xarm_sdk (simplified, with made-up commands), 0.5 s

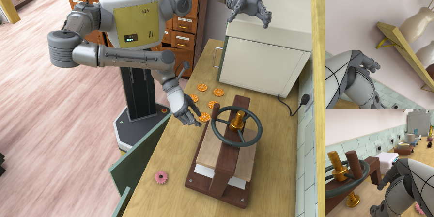R 709 75 1135, 38 59 -71, 89 -45 11, 24, tips 14 21 134, 17 75 135, 7 47 80, -11 44 71. L 532 317 1397, 80 -59 -9, -59 -80 -11, 104, tips 9 10 133, 25 -112 135, 6 -113 135, -11 -113 131. Camera 1166 -206 1801, -62 19 -76, 32 95 -2
right.set_servo_cartesian([709.1, 74.6, 1134.6, 171.6, -43.8, 69.2])
right.set_gripper_position(195)
right.move_thumb(13.7, 21.0, 133.8)
right.move_index(16.6, 74.6, 135.1)
right.move_middle(7.1, 47.3, 79.7)
right.move_ring(-10.7, 43.5, 71.3)
left.set_servo_cartesian([531.8, 317.5, 1396.7, -130.8, -81.8, -85.6])
left.set_gripper_position(850)
left.move_thumb(8.8, 9.9, 133.1)
left.move_index(24.9, -112.5, 134.8)
left.move_middle(6.5, -112.6, 135.3)
left.move_ring(-11.4, -113.2, 131.3)

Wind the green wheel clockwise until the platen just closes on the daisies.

right.set_servo_cartesian([742.7, 93.3, 1205.0, 167.3, -40.5, 80.1])
right.set_gripper_position(104)
right.move_thumb(14.3, 30.8, 133.0)
right.move_index(16.7, 67.3, 134.3)
right.move_middle(6.4, 47.2, 77.9)
right.move_ring(-10.7, 43.8, 69.4)
left.set_servo_cartesian([531.8, 317.2, 1396.9, -130.8, -81.8, -85.6])
